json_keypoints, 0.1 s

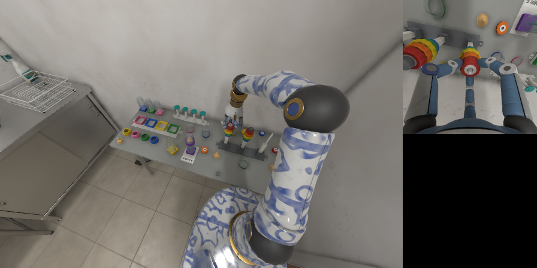R 518 174 1025, -1 0 -100, 33 94 0, 33, tips 0 -24 146, 22 12 146, -21 12 147. Base. Camera 10 174 1592, 56 19 -80, 32 -95 0
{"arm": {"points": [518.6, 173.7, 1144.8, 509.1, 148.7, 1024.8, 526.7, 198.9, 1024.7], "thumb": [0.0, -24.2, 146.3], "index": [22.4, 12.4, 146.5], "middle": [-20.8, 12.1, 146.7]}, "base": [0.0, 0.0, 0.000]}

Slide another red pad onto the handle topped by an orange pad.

{"arm": {"points": [518.4, 173.7, 1144.1, 509.0, 148.4, 1024.1, 526.9, 199.6, 1024.1], "thumb": [0.0, -25.2, 146.3], "index": [23.5, 13.0, 146.5], "middle": [-21.9, 12.6, 146.7]}}
